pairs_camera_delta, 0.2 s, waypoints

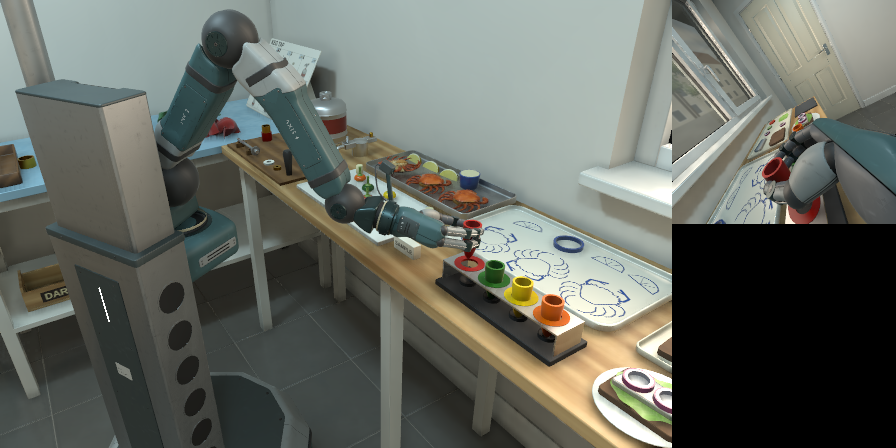R 246 12 983, 93 5 37, 30 46 -83, 28, tips 16 23 124, 23 67 125, 6 66 125. Base. Camera 605, -4 -88 -46

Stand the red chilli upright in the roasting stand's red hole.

position x=+0 y=+17 z=+7 rotation rx=-0.4 ry=+0.3 rz=-0.5 grip=-15 thumb thumb_x=+0 thumb_y=+5 thumb_z=-1 index index_x=+0 index_y=-2 index_z=-1 middle middle_x=+0 middle_y=-3 middle_z=-1 | base forward=+0 left=+0 turn_left=+0.0
